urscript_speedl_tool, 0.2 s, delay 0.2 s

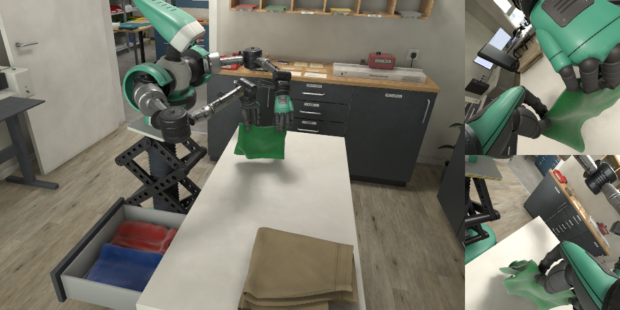R 79 567 1330, 14 99 -3, 6 3 100, 4, tips 15 33 125, 19 52 125, 7 51 127, -13 48 122, -28 49 109. L 213 570 1320, 9 100 -2, 8 1 100, 4, tips 17 -33 125, 22 -52 126, 9 -52 127, -12 -47 122, -27 -49 109. Base. Camera 1520, 1 47 88, 100 -2 0

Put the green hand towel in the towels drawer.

speedl(in_tool([0.124, -0.029, -0.006, -0.02, 0.00, -0.28]), a=5) # right
rq_move(255) # right
set_thumb([0.000, 0.000, 0.000]) # right
set_index([0.000, 0.000, 0.000]) # right
set_middle([0.000, 0.000, 0.000]) # right
set_ring([0.000, 0.000, 0.000]) # right
set_little([0.000, 0.000, 0.000]) # right
speedl(in_tool([0.124, 0.014, -0.006, -0.03, 0.00, -0.28]), a=5) # left
rq_move(255) # left
set_thumb([0.000, 0.000, 0.000]) # left
set_index([0.000, 0.000, 0.000]) # left
set_middle([0.000, 0.000, 0.000]) # left
set_ring([0.000, 0.000, 0.000]) # left
set_little([0.000, 0.000, 0.000]) # left
set_base([0.000, 0.000, 0.00])
